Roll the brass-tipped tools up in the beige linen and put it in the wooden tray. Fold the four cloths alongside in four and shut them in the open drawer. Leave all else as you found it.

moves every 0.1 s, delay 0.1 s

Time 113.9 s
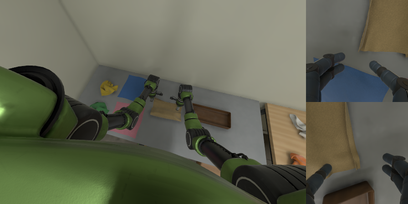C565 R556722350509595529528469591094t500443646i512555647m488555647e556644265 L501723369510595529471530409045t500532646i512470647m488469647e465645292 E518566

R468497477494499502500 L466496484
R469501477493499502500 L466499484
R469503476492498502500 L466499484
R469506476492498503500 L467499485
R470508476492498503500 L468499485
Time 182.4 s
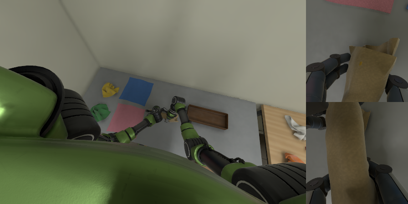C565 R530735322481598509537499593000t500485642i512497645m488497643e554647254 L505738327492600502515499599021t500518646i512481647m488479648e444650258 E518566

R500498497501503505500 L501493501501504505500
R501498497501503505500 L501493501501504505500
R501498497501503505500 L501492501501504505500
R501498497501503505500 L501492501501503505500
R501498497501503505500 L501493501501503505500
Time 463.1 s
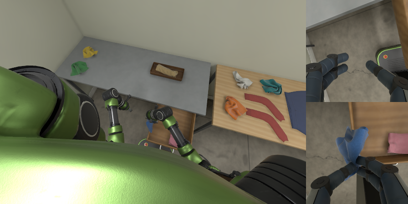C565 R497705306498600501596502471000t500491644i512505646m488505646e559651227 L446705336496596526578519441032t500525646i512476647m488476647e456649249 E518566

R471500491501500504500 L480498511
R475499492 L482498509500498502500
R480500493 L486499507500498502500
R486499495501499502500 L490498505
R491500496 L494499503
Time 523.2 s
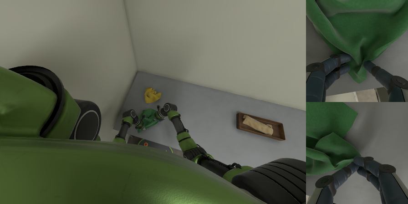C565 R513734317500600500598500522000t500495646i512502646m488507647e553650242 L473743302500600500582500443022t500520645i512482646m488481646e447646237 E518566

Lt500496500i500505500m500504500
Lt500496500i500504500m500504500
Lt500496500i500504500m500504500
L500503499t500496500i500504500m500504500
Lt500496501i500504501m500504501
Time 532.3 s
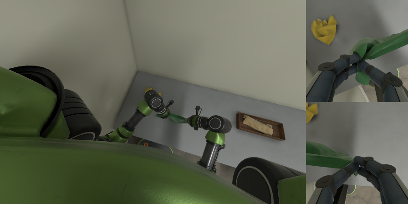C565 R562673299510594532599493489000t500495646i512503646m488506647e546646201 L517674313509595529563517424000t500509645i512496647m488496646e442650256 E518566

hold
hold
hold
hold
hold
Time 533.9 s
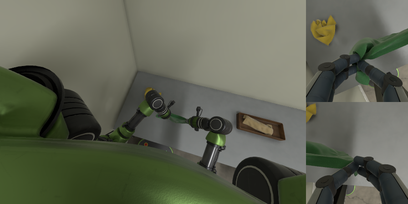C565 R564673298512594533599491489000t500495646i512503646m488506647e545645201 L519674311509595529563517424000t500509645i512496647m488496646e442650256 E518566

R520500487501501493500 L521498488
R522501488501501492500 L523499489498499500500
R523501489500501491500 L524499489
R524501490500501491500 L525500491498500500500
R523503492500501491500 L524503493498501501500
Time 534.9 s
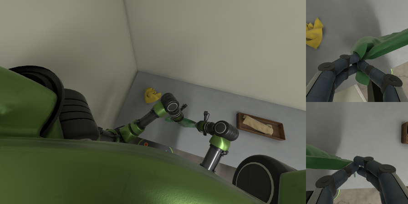C565 R581677293530590532595473487000t500495646i512503646m488506647e539644200 L536679307507597524562515423000t500509645i512496647m488496646e451651265 E518566

R507515518496500501500 L507517518498502501500
R507514520496499502500 L506515520499502500500
R507513521496499503500 L506514521499503501500
R506513522497499503500 L505514522499503501500
R506513522497500503500 L506513522
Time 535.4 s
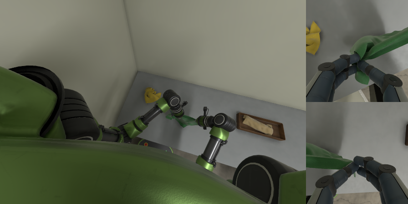C565 R584684302527593526596475490000t500495646i512503646m488506647e546648211 L540687316506598521559514420000t500509645i512496647m488496646e458650269 E518566

R506514521497500502500 L505514521499502500500
R506514520497500502500 L506515520499502500500
R506515520497499502500 L505515520499502501500
R506515520497499503500 L505516519499502501500
R506515520 L505516519499502501500
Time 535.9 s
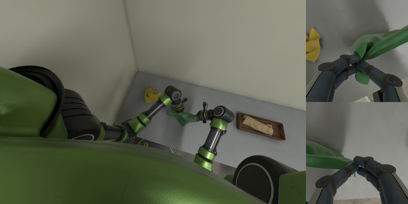C565 R587691311524595522597478491000t500495646i512503646m488506647e552650222 L542693325506598519556513418000t500509645i512496647m488496646e463649274 E518566

R506516519498500502500 L505516519
R505516519498500502500 L505516519499502500500
R505516519498500502500 L505516519499502500500
R505516519497500502500 L505517519499502500500
R506517518497500502500 L505517519499502501500
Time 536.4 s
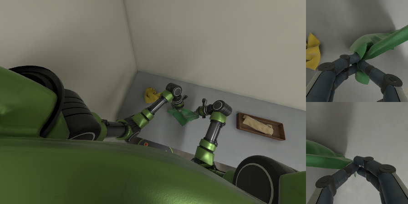C565 R589697318521596519598481492000t500495646i512503646m488506647e555651229 L545700332506598517554512417000t500509645i512496647m488496646e467648279 E518566

R506517518497500503500 L505517519
R506517518 L505517519500502501500
R506517518498499502500 L505517518500502500500
R505517518498499502500 L505517518499502500500
R505517518498499502500 L504518518
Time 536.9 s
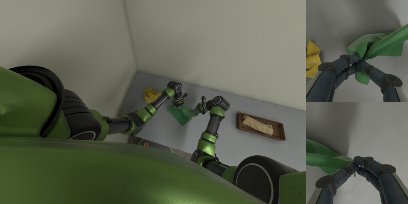C565 R592706327517597515598484493000t500495646i512503646m488506647e561650240 L547708341505599516551511415000t500509645i512496647m488496646e474645287 E518566

R505518518498500502500 L505518518499502501500
R505518518498500502500 L504518517
R505518517498500502500 L504517517499502501500
R504517516498500502500 L504516516
R504515513498500502500 L504514514
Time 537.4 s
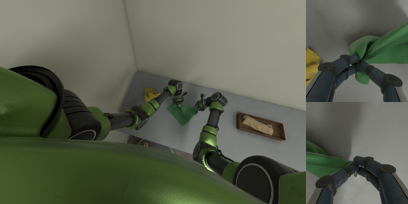C565 R594713334514598512599487494000t500495646i512503646m488506647e565649248 L549715348504599514549510414000t500509645i512496647m488496646e479642293 E518566

R502511510 L502511510500501500500
R502507506499500501500 L501507506
R500503503 L500503503
hold
hold
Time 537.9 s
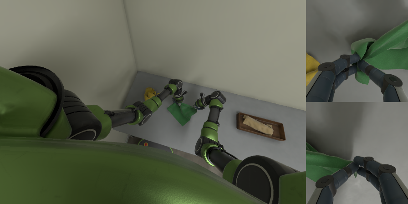C565 R595717337512599510599488494000t500495646i512503646m488506647e568647254 L551719351504599514548510413000t500509645i512496647m488496646e483638298 E518566

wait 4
R499499499
hold
hold
R498497499 L499497499
R498494499501500500500 L499495500500499500500
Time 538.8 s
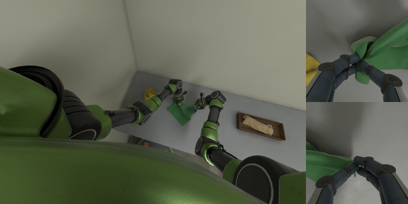C565 R595717337512599510599488494000t500495646i512503646m488506647e568647254 L551719352504599514548510413000t500509645i512496647m488496646e483638298 E518566

R498488500502500499500 L498489500501498499500
R499483501503500498500 L498484501501496499500
R498478502504500497500 L498478501502495498500
R498475502505500497500 L498474502502494498500
R498473502505500497500 L498473502502494498500
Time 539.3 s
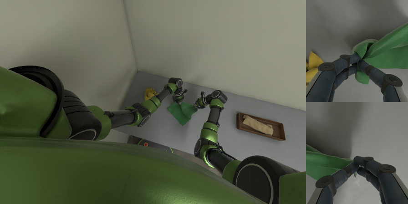C565 R595711338514598513599487494000t500495646i512503646m488506647e567647252 L550714352505599515552511416000t500509645i512496647m488496646e481640296 E518566

R498473502505501497500 L498473503502494498500
R498473502504501497500 L498472503502494498500
R498473502504501496500 L498472503502494498500
R498473502505501496500 L498472502502494498500
R498473502506501496500 L498472502502494498500
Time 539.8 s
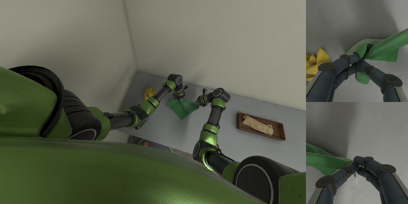C565 R594699340520596520598482491000t500495646i512503646m488506647e564649248 L550701354506598519561511421000t500509645i512496647m488496646e477642293 E518566

R498472502506501496500 L498472502503494498500
R499472502507501496500 L498472502503494497500
R499473502507502496500 L498472502504493497500
R498473502507502496500 L498472502504493497500
R498473502508502496500 L499472502504493497500
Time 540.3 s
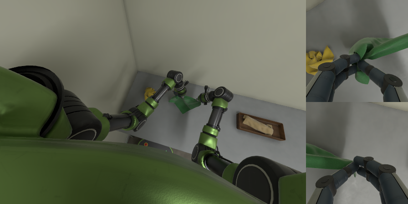C565 R594689341525593528597478488000t500495646i512503646m488506647e563649245 L550691355508597523567512427000t500509645i512496647m488496646e476643291 E518566

R498472502508502496500 L499472502504494497500
R498473501508502496500 L498472502504494497500
R498473501507502496500 L498472502504494497500
R499475501507501496500 L498474501503494497500
R499478501506501496500 L499477501503495498500
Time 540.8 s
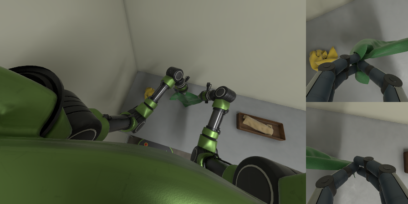C565 R594676342531587538595474482000t500496645i512503646m488505647e561650242 L550678357510595530575513435000t500509645i512496647m488496646e474644289 E518566

R499483501505501497500 L499483501502496498500
R499488500 L500488500502497499500
L499493500
hold
hold
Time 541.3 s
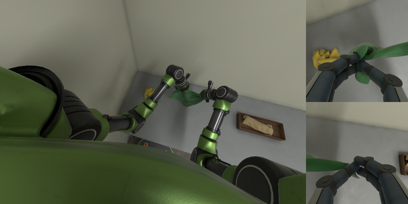C565 R594672343534585541594472480000t500497645i512503646m488504646e561650241 L550673357510594533578513438000t500509645i512496647m488496646e474644289 E518566

hold
hold
hold
Rt500501499i500500499m500498499
hold
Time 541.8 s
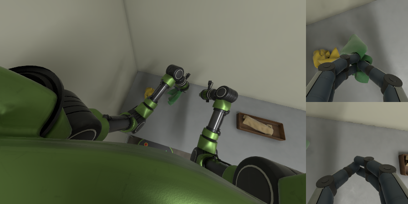C565 R594672343534585541594472480000t500496645i512504646m488504646e561650241 L549673357510594533578513439000t500509645i512496647m488496646e474644289 E518566

Rt500502499i500499499
Rt500502499i500499500m500498500
Ri500498500
hold
Rt500501499i500499500m500498499
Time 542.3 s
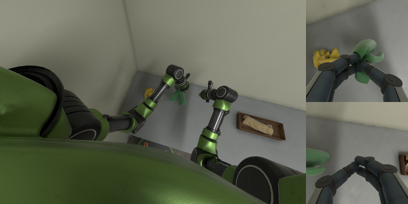C565 R594672343534585541594472480000t500495645i512504646m488504647e561650241 L549673357510594533578513438000t500509645i512496647m488496646e474644289 E518566

hold
hold
Rt500502499
Rt500503499i500499499
hold
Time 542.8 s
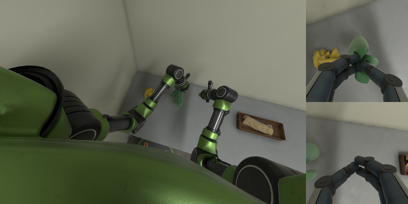C565 R594672343534585541594472480000t500495645i512504646m488504647e561650241 L549673357510594533578513438000t500509645i512496647m488496646e474644289 E518566

hold
Rm500498499
hold
hold
hold
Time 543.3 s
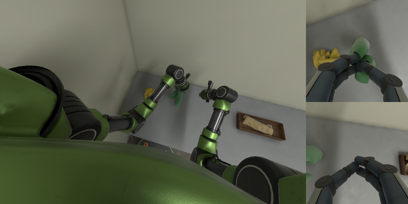C565 R594672343534585541594472480000t500495645i512504646m488504647e561650241 L549673357510594533578513438000t500509645i512496647m488496646e474644289 E518566

hold
hold
hold
hold
hold
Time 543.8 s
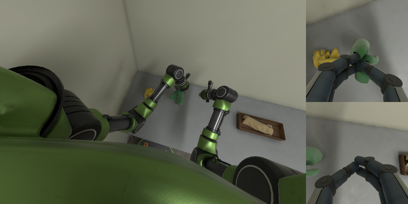C565 R594672343534585541594472480000t500495645i512504646m488504647e561650241 L549673357510594533578513438000t500509645i512496647m488496646e474644289 E518566

hold
hold
hold
hold
hold
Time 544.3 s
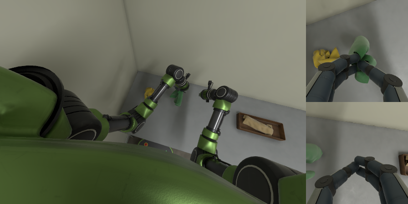C565 R594672343534585541594472480000t500495645i512504646m488504647e561650241 L549673357510594533578513438000t500509645i512496647m488496646e474644289 E518566

hold
hold
hold
hold
hold
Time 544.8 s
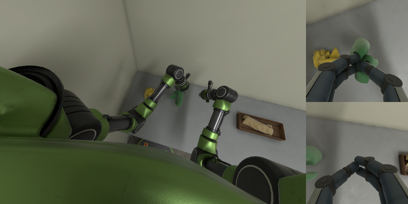C565 R594672343534585541594472480000t500495645i512504646m488504647e561650241 L549673357510594533578513438000t500509645i512496647m488496646e474644289 E518566

hold
hold
hold
hold
hold
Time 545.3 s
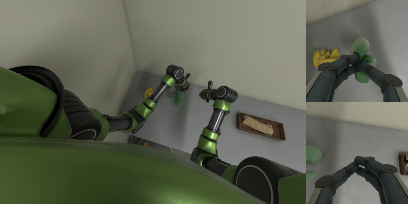C565 R594672343534585541594472480000t500495645i512504646m488504647e561650241 L549673357510594533578513438000t500509645i512496647m488496646e474644289 E518566

hold
hold
hold
hold
hold
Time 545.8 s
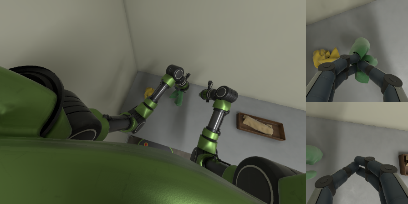C565 R594672343534585541594472480000t500495645i512504646m488504647e561650241 L549673357510594533578513438000t500509645i512496647m488496646e474644289 E518566

hold
hold
hold
hold
hold
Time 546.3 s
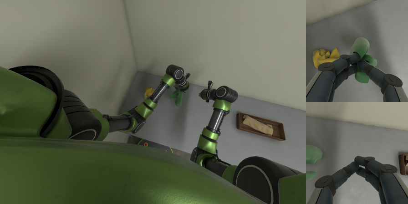C565 R594672343534585541594472480000t500495645i512504646m488504647e561650241 L549673357510594533578513438000t500509645i512496647m488496646e474644289 E518566

R500499498 L500498499501501500500
R500500497t500497500i500503500m500503500 L501496500502503501500
R502502493t500487501i500513501m500513501 L502493501504507502500
R504504491499501501500t500479501i500520501m500519500 L503491501506511504500
R506506488498501501500t500481500i500519500m500519500 L504490501508514505500
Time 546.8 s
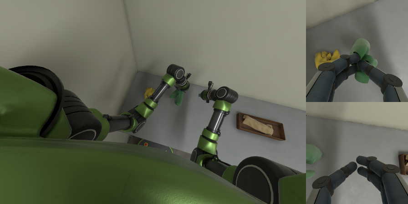C565 R594672342534585541594472480005t500488646i512511646m488510647e560650240 L550672357510593535575516435000t500509645i512496647m488496646e475644289 E518566

R507507486497501501500i500512500 L505490501509516506500
R507508485497501501500 L505491500509517506500
R507508484497501501500 L506492499510518507500
R506509484497501501500 L506493498510518507500
R506510484498501501500 L505494498510517507500
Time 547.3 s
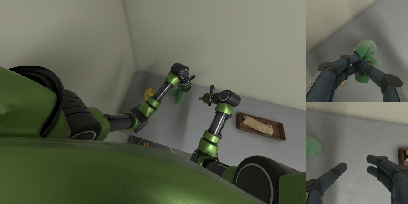C565 R598676335533587537594473480036t500473645i512526647m488526647e560650237 L553668358512588545553533422000t500509645i512496647m488496646e478643290 E518566

R506510484498502501500 L505496498510517506500
R506510484497502501500 L505497497510518506500
R506511484497501501500 L505498497510518507500
R506511484497501501500 L505499496510518507500
R506512484497501502500 L505500495508517509500
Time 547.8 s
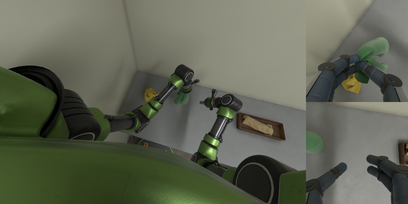C565 R601681329532589533594474479036t500473645i512526647m488526647e558651234 L556667358517582554528549417000t500509645i512496647m488496646e480643289 E518566

R506512484496502502500 L505502494507517510500
R507514483495502502500 L505505491506517511500
R507515482495502502500 L505508489506517512500
R507516482495502502500 L505510486506517512500
R506516482495502502500 L505512484506517512500
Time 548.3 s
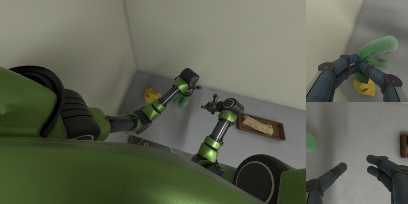C565 R604687322530592527595476478036t500473645i512526647m488526647e557651232 L558670354518580558499559419000t500509645i512496647m488496646e482642287 E518566

R506516482495502502500 L504514482506517512500
R505516483495502502500 L502515481506516512500
R505516484495502502500 L501517479506516512500
R504515486495502502500 L499518479505516512500
R503514487495502502500 L498519479505515510500
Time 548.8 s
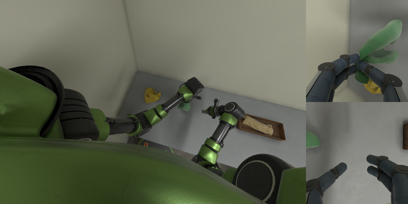C565 R606694316527594520595477477036t500473645i512526647m488526647e557651232 L559676348518578560472563427000t500509645i512496647m488496646e483643284 E518566

R502513488496502501500 L496519479503512508500
R501512489496502501500 L494522478502508506500
R501511490497502501500 L494523477501505504500
R500509491497502501500 L493524476500503503500
R500508492 L493524476499502502500
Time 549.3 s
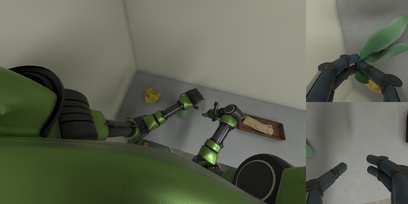C565 R608700311526596513594478475036t500473645i512526647m488526647e557651231 L558686338519578560456561435000t500509645i512496647m488496646e479645278 E518566

R500507493498501500500 L493524477499502501500
R500506494498501500500 L493524477499502501500
R499506495 L492524477499502501500
R499505495498501501500 L492524476
R499505495 L492524476499502501500
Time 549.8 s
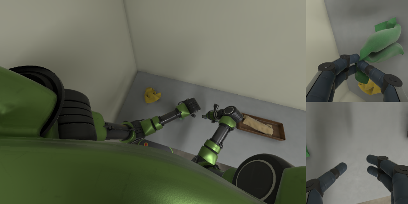C565 R608703308525596510594478475036t500473645i512526647m488526647e556651231 L555696328519579559453560435000t500509645i512496647m488496646e474647274 E518566

R499505495498501501500 L492524476
R499505495 L492524476499502501500
R500505495498501500500 L492524476
R500504495 L492525476500501501500
R499504496499501501500 L492524476500501501500
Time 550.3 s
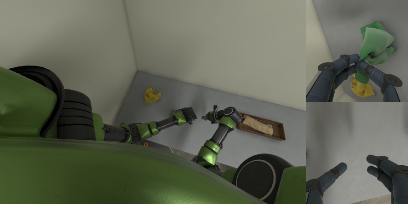C565 R608705307524597508594478474036t500473645i512526647m488526647e556651231 L553707319519579558451559436000t500509645i512496647m488496646e469649270 E518566

R499504496499501501500 L492524476499501502500
R499505496498501501500 L492523476499502501500
R500505496 L492523476499502501500
R500505495498501500500 L492523476
R500505495 L491523475499501501500
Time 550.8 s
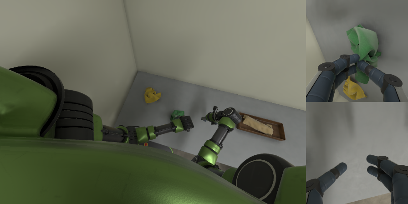C565 R608707305523597505594479474036t500473645i512526647m488526647e557651231 L550716310518580557448557436000t500509645i512496647m488496646e466649268 E518566

R499505495499501500500 L491523475499501501500
R500506495499501501500 L492522475499502501500
R500506495498501501500 L492522475499502501500
R500506495 L491522474
R500507495498501500500 L491521474499501501500
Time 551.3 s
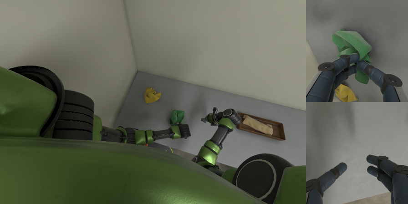C565 R609710303522597503594479473036t500473645i512526647m488526647e557651231 L547726299518581556446556437000t500509645i512496647m488496646e463650266 E518566

R501507494498501501500 L490521473500501501500
R501508493497501501500 L491520473500501501500
R502509493496502501500 L491519472
R502509493496502501500 L491518473
R503509494496502501500 L491516474
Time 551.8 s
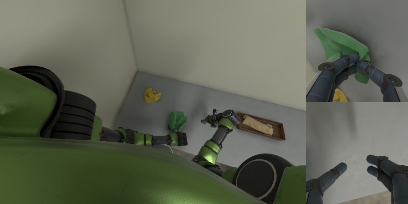C565 R610714301521598498594479472036t500473645i512526647m488526647e557651232 L543734289518581556445555438000t500509645i512496647m488496646e462650265 E518566

R503508495497502501500 L491514477
R502506496 L494510481
R500504496 L495507487
R499501497499500500500
R499500498
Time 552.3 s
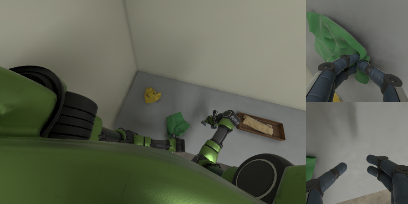C565 R611717299520598495593479470036t500473645i512526647m488526647e558651233 L541739281518581556445555438000t500509645i512496647m488496646e462650264 E518566

hold
L499500499
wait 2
R496499502
R493499505501500501500
R487499511
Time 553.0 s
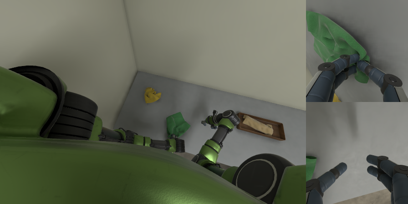C565 R610717300520598494593479471036t500473645i512526647m488526647e559651233 L541739280518581556444555437000t500509645i512496647m488496646e462650264 E518566

R481499517502500502500
R475499523502500503500
R471499527503500504500
R469499529503500504500
R468499530503500504500
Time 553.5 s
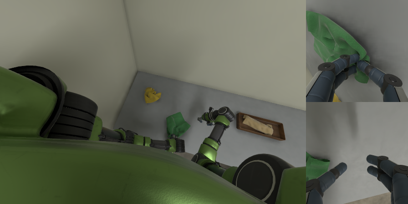C565 R603717307517598496594483470036t500473645i512526647m488526647e559651234 L541739280518581556444555437000t500509645i512496647m488496646e462650264 E518566

R468500530503500504500
R468500530503500504500
R468499530503500504500
R468499530504500504500
R468499530504500504500
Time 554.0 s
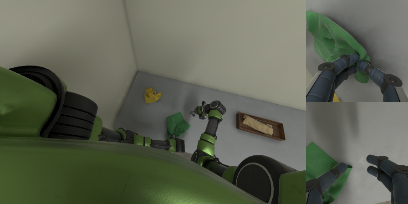C565 R589717321511599500595489470036t500473645i512526647m488526647e561650240 L541739280518581556444555437000t500509645i512496647m488496646e462650264 E518566

R468499530503500504500
R469499530503500504500
R469499530503500504500
R471499528503499504500
R474499524503499504500
